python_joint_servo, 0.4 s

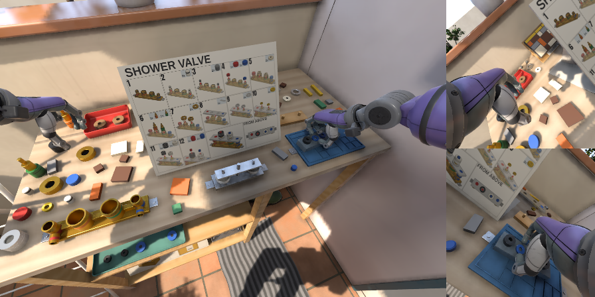R joints 121 60 -121 88 88 -24 6, 575 -300 30, 0 0 -100, 91 42 0, 16, tips 17 25 106, 17 68 107, 6 44 74, -10 40 66. L joints 76 86 -52 115 64 -55 36, 490 378 142, 0 0 -100, -100 -1 0, 52, tips 15 -13 124, 23 -80 125, 6 -80 126, -10 -40 66. Torso joints 394. Base. Head 0 52. Camera 174 0 487, 62 0 -78, 0 -100 0
right.servo_j([2.110, 1.044, -2.115, 1.544, 1.533, -0.415, 0.105])
right.gripper.move(0.016)
right.move_thumb(0.017, 0.025, 0.106)
right.move_index(0.017, 0.068, 0.107)
right.move_middle(0.006, 0.044, 0.074)
right.move_ring(-0.010, 0.040, 0.066)
left.servo_j([1.318, 1.493, -0.899, 2.000, 1.126, -0.964, 0.622])
left.gripper.move(0.052)
left.move_thumb(0.015, -0.013, 0.124)
left.move_index(0.023, -0.080, 0.125)
left.move_middle(0.006, -0.080, 0.126)
left.move_ring(-0.010, -0.040, 0.066)
torso.move(0.394)
base.move(0.000, 0.000, 0.000)
head.move(0.001, 0.902)

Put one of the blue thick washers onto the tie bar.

right.gripper.move(0.009)
right.move_thumb(0.018, 0.030, 0.106)
right.move_index(0.018, 0.063, 0.107)
right.move_ring(-0.010, 0.040, 0.067)
left.move_thumb(0.014, -0.013, 0.124)
